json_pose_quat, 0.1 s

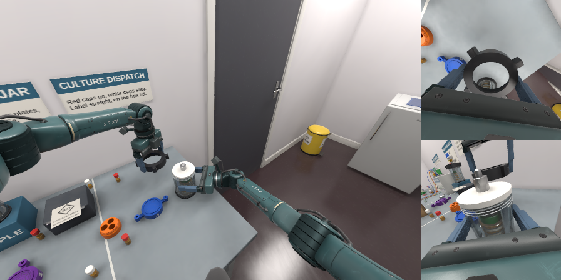R 556 125 72, 9 99 -12, 100 -9 0, 87. L 591 258 137, 0 0 -100, 94 -34 0, 101. Base. Head 2 34. Camera 117 4 565, 83 3 -56, 4 -100 0
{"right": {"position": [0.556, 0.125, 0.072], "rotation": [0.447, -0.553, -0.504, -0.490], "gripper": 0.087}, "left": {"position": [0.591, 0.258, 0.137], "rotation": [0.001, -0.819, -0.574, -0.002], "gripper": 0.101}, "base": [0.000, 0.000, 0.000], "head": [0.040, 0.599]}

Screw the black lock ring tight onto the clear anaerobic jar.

{"right": {"position": [0.556, 0.124, 0.072], "rotation": [0.445, -0.554, -0.504, -0.490], "gripper": 0.079}, "left": {"position": [0.583, 0.222, 0.172], "rotation": [0.003, -0.776, -0.631, 0.000], "gripper": 0.094}}
